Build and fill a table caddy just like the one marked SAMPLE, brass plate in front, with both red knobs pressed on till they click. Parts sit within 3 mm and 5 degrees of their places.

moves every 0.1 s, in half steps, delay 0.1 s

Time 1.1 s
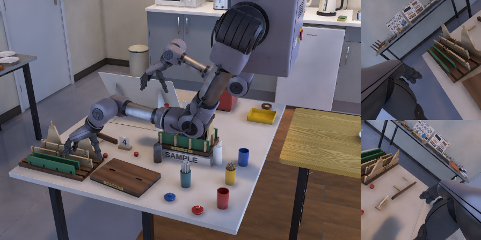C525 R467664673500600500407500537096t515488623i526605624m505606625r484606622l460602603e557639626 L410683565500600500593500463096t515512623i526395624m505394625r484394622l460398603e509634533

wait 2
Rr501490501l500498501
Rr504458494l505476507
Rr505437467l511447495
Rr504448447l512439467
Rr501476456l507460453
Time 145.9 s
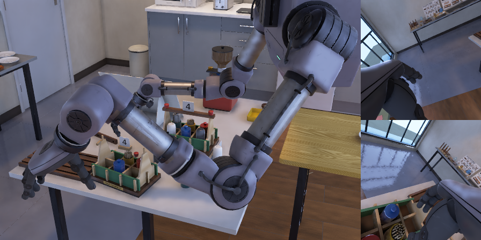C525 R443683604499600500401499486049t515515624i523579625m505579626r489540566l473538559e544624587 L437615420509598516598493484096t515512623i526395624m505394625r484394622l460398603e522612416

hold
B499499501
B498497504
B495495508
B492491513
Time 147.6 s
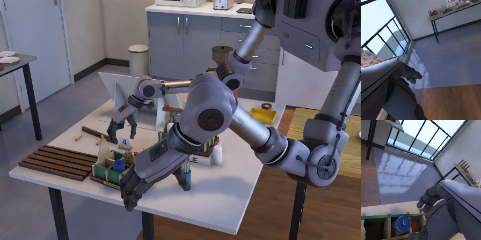C525 R441683591499600500410499457049t515515624i523579625m505579626r489540566l473538559e543624605 L490615414504598518599494514096t515512623i526395624m505394625r484394622l460398603e572612436

B464456562
B462453566
B460451568
B459449570
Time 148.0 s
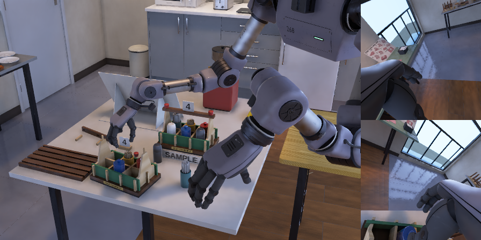C525 R442683584499600500419499441049t515515624i523579625m505579626r489540566l473538559e540624616 L523615419500598518595494532096t515512623i526395624m505394625r484394622l460398603e600612455

B457447573
B456445576
B456446575
B455443578
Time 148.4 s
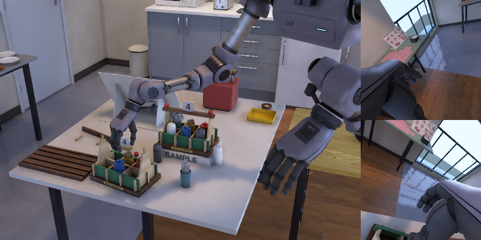C525 R445683576499600500434500425049t515515624i523579625m505579626r489540566l473538559e533624628 L559615432497598518586494551096t515512623i526395624m505394625r484394622l460398603e627612484

B454442579
B454442579
B453441582
B453441582
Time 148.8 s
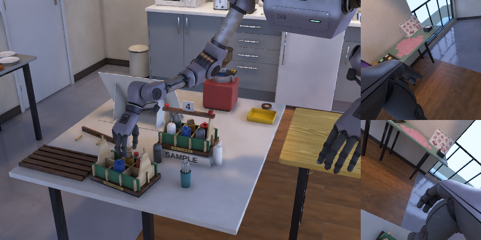C525 R450683568499600500453499412049t515515624i523579625m505579626r489540566l473538559e523624639 L594615454492598517571494570096t515512623i526395624m505394625r484394622l460398603e648612521

B453440582
B452440583
B451439584
B452440582
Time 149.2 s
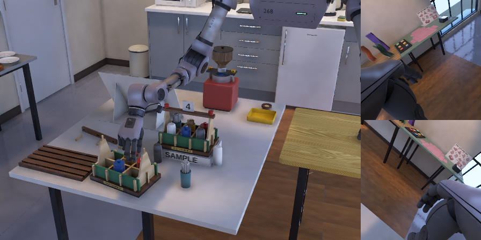C525 R457683560499600499476499403049t515515624i523579625m505579626r489540566l473538559e511624648 L625615486488598514552494585096t515512623i526395624m505394625r484394622l460398603e661612564

B453440582
B454442580
B453442581
B454443579
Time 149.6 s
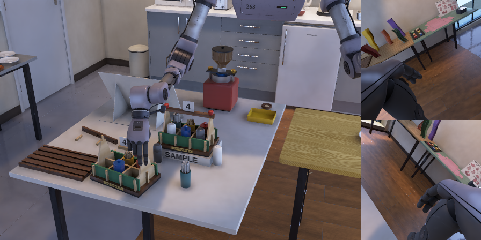C525 R466683555500600499501499400049t515515624i523579625m505579626r489540566l473538559e496624653 L647615524485598511529494595096t515512623i526395624m505394625r484394622l460398603e662612608

B456444576
B457445575
B458448573
B458448572
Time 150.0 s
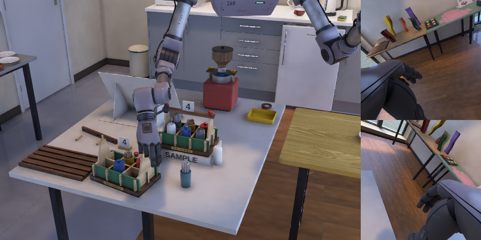C525 R474683553500600499524499403049t515515624i523579625m505579626r489540566l473538559e482624655 L658615564483598507507494600096t515512623i526395624m505394625r484394622l460398603e654612649

B459451568
B460452567
B462454565
B463455562
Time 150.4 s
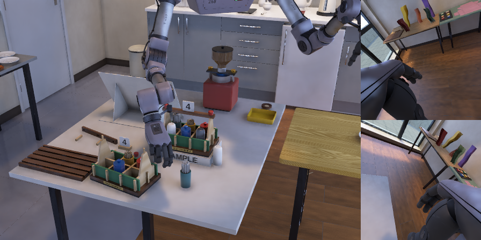C525 R483683552500600499543499410049t515515624i523579625m505579626r489540566l473538559e469624654 L660615601482598504486494599096t515512623i526395624m505394625r484394622l460398603e638612684

B465457559
B467461555
B470464551
B472467547
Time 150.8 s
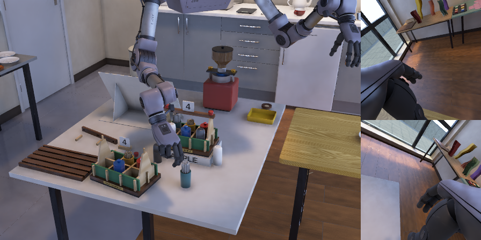C525 R490683553500600499559499419049t515515624i523579625m505579626r489540566l473538559e458624650 L655615633482598500468494595096t515512623i526395624m505394625r484394622l460398603e619612710

B474469544
B475471541
B477474537
B480478532
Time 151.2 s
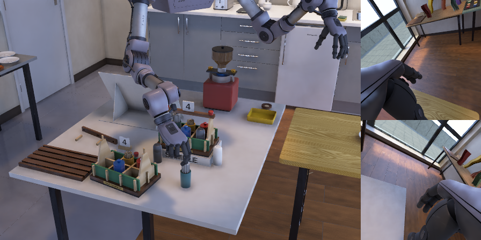C525 R496683554500600499569499428049t515515624i523579625m505579626r489540566l473538559e451624646 L649615656482598498456494589096t515512623i526395624m505394625r484394622l460398603e602612728

B483481528
B485483524
B488486520
B491490515
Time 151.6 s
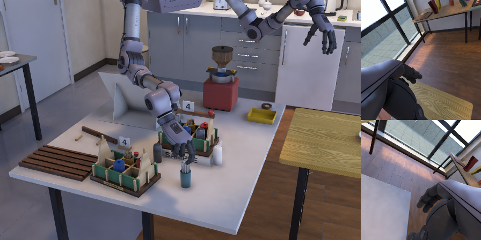C525 R499683556500600499575499434049t515515624i523579625m505579626r489540566l473538559e446624644 L642615670482598497448494585096t515512623i526395624m505394625r484394622l460398603e590612738

B493493511
B496495506
hold
hold
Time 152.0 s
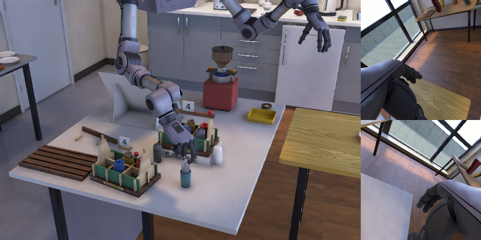C525 R500683556500600499577499437049t515515624i523579625m505579626r489540566l473538559e444624642 L639615676482598496445493583096t515512623i526395624m505394625r484394622l460398603e585612741

hold
hold
hold
hold
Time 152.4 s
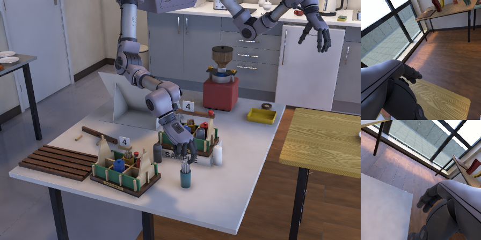C525 R500683556501600499577499437049t515515624i523579625m505579626r489540566l473538559e444624642 L640615676482598496445493583096t515512623i526395624m505394625r484394622l460398603e585612741

R501498503500498500500
R505482512500492500500t500498500i500502500m500502499
R514466525500484500500
R526468550500474500500m500502500
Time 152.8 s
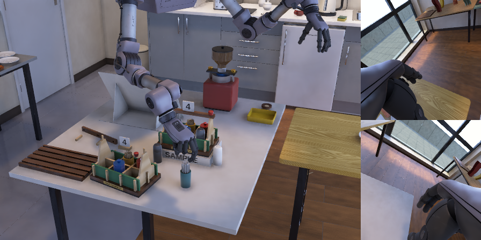C525 R501680558501600499580499440051t515514624i523580625m505580625r489540566l473538559e443625642 L639615676482598496445493583096t515512623i526395624m505394625r484394622l460398603e585612741

R537480568500466500500
R543494578502464501500
R543502578502462501500
R540510575503462499500
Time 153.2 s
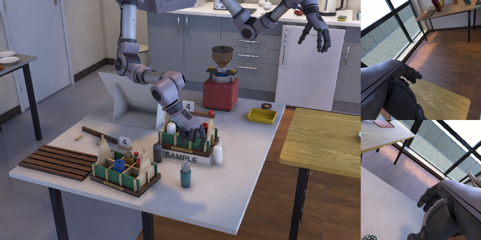C525 R509676572500600499592499461053t515513624i524581625m505581626r489540566l473538559e443627648 L639615676482598496445493583096t515512623i526395624m505394625r484394622l460398603e585612741

R538514571503462499500
R537516568502462501500
R538518569500460500500
R537522568500462500500
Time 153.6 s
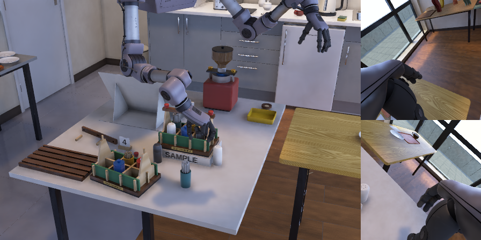C525 R517679588500600499599500488053t515513624i524581625m505581626r489540566l473538559e448630655 L640615676482598496445493583096t515512623i526395624m505394625r484394622l460398603e585612741

R535524568502462501500
R534526565502462501500
R537526564503462499500
R536530566503462499500
